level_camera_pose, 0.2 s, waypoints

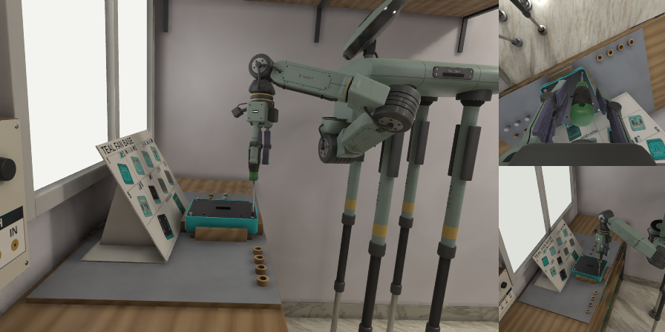R 32 147 911, -1 98 -19, -38 -18 -91, 50. Base. Camera 1144, 1 19 98, 100 -6 0
R508537478499598481462482409050 B500500500

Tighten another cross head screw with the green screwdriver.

hold
